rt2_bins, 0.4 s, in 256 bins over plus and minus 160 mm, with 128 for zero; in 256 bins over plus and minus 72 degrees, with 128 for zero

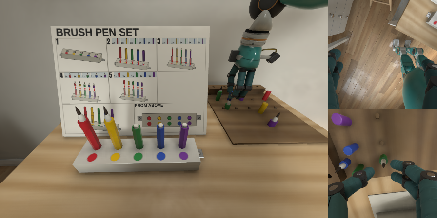R 429 -406 76, 1 0 -100, -88 48 0, 26, tips 0 -22 145, 12 21 147, -12 21 147. L 313 358 418, 0 -1 -100, 1 -100 1, 126, tips 0 75 145, 12 -74 147, -12 -74 147. Base. Head -24 37. Camera 188 -35 277, 73 -33 -60, -41 -91 0

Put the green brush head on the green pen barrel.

0 128 127 100 128 128 128 202 128 128 128 128 128 128 128 128 128 128 128 128 128 128 128 0 128 128 128 128 128 128 128 128 128 128 128 128 128 128
